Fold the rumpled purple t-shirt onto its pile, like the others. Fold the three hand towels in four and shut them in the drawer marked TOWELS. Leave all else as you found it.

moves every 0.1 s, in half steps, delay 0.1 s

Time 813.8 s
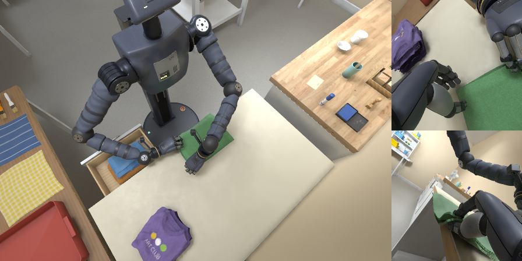C567 R483752341561571536560429537001t518538626i521554626m509553627r487548622l472549609e371707333 L504745307508599507575489566035t515478624i521428625m504428626r487427622l473425609e552695389

L499514502
L497522500499500502500
L497524500
L497520500
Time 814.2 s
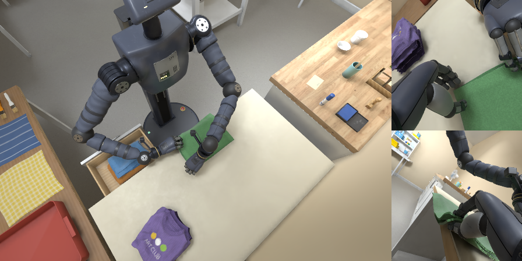C567 R483752341561571536560429537001t518538626i521554626m509553627r487548622l472549609e371707333 L504749307507600507575490566035t515478624i521428625m504428626r487427622l473425609e552697389

L497514500
hold
hold
L501500498
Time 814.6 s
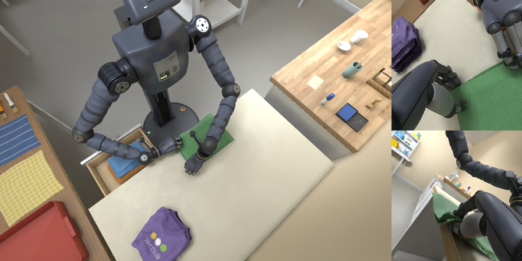C567 R483752341561571536560429537001t518538626i521554626m509553627r487548622l472549609e371707333 L503751307507600507575490566036t515478624i521428625m504428626r487427622l473425609e551698390

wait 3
L502502501
L502506501
L502510501
L500510500
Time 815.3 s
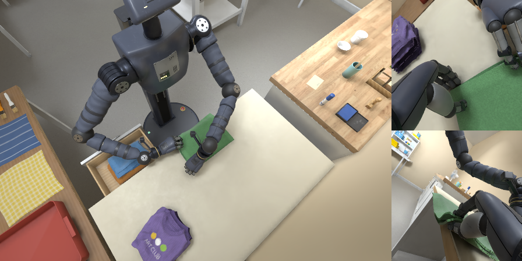C567 R483752341561571536560429537001t518538626i521554626m509553627r487548622l472549609e371707333 L503752307507600507575490566035t515478624i521428625m504428626r487427622l473425609e551698390

L500508500
L502510501
Lt500500501i501500501m500499500
hold
Lm500498500
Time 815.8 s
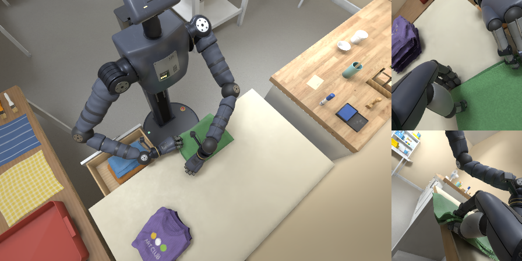C567 R483751341561571536560429537001t518538626i521554626m509553627r487548622l472549609e371707333 L503753307507600506575491566035t515479624i521428625m504429625r487427622l473425609e550699390

Lm500499500
Li500499500
L500510503500500500500t500494500i500505500m500505500r500505500l500505500
L502510504499500502500
L503510503497500503500t500493499i500505500m500505500r500505500l500505500
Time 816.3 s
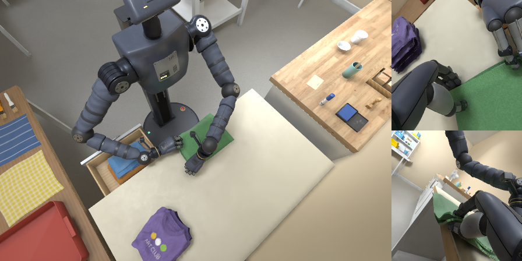C567 R483751341561571536560429537001t518538626i521554626m509553627r487548622l472549609e371707333 L503752307507600506575491566033t515478625i521431626m504430625r487430622l473428609e551699390

L503510503t500498499i500506500m500505500r500505500l500505500
L503510503i500505500m500505500r500505500l500505500
L505510504i500506500m500505500r500505500l500505500
L503510505i500506500m500505500r500505500l500505500
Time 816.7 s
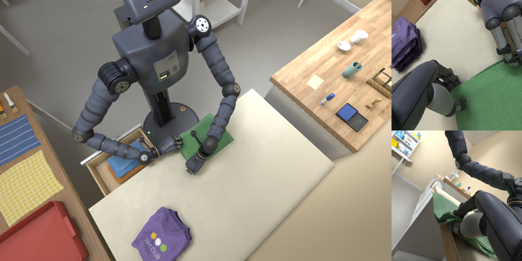C567 R483751341561571536560429537001t518538626i521554626m509553627r487548622l472549609e371707333 L504752307506600505575493566025t515476624i521437626m504436625r487436622l473434609e551699391

L505510507i500506500m500505500r500505500l500505500
Li500507500m500505500r500505500l500505500
L506510505501500498500t500502501i500508499m500506500r500505500l500505500
L506510505503500497500i500509499m500506500r500505500l500505500
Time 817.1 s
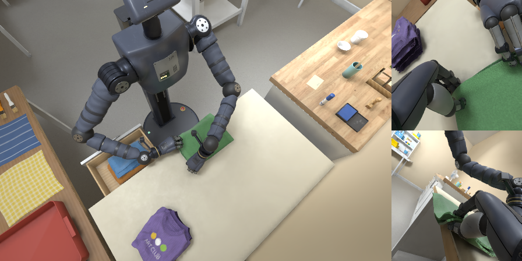C567 R483751341561571536560429537001t518538626i521554626m509553627r487548622l472549609e371707333 L504752308506600505575493566017t515474624i521443627m504442626r487442622l472440609e552700392

L506512505504500498500i500508499m500506500r500505500l500505500
L506512505504500498500i500508498m500506499r500505500l500505500
L508510506504500498500m500507499r500506500l500505500
L506510505503500497500t500498500i499502499m500502499r500505500l500505500
